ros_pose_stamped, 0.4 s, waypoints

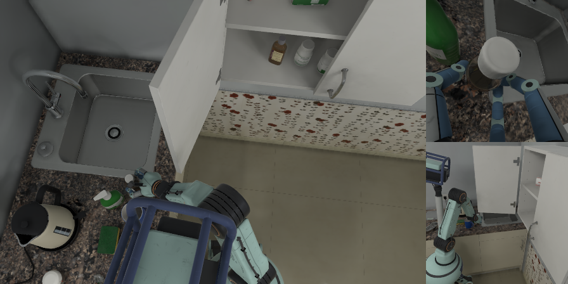R 290 438 69, 36 67 -65, 88 -47 0, 34, tips 0 -56 146, 7 6 145, -8 6 145. Camera -6 146 1341, 34 1 -94, 7 -100 2
pose: {position: {x: 0.2903, y: 0.4385, z: 0.0686}, orientation: {x: -0.779, y: -0.467, z: -0.360, w: 0.214}}
gripper: {position: 0.0342}
thumb: {thumb_x: 0.0000, thumb_y: -0.0561, thumb_z: 0.1464}
index: {index_x: 0.0065, index_y: 0.0062, index_z: 0.1447}
middle: {middle_x: -0.0078, middle_y: 0.0065, middle_z: 0.1453}

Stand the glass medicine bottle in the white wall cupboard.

pose: {position: {x: 0.2954, y: 0.4170, z: 0.0903}, orientation: {x: -0.796, y: -0.424, z: -0.380, w: 0.205}}
gripper: {position: 0.0194}
thumb: {thumb_x: 0.0000, thumb_y: -0.0355, thumb_z: 0.1445}
index: {index_x: -0.0055, index_y: -0.0069, index_z: 0.1348}
middle: {middle_x: 0.0072, middle_y: -0.0065, middle_z: 0.1333}
